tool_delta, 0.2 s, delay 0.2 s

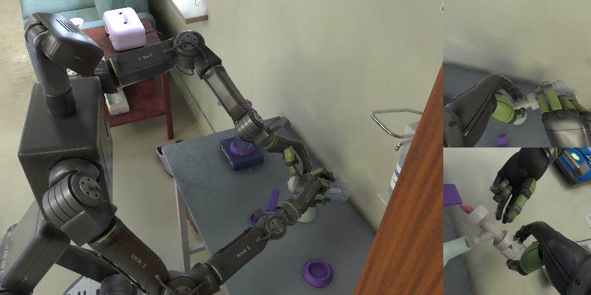R 300 944 856, 87 39 31, 9 -73 67, 44, tips 16 17 124, 25 76 126, 7 76 125, -10 42 56, -22 42 51. L 239 942 915, 41 72 -55, -66 -18 -73, 21, tips 16 -26 125, 24 -61 126, 6 -64 125, -10 -40 66, -21 -39 60. Base. Camera 1095, 0 68 74, 100 0 0

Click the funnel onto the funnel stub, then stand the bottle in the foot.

R503498501500500500485t503536489i497481496m499483495r500500500l500500500 L499499505500501506485t499490499i500505499m500507500r500500500l500500500 B500500500
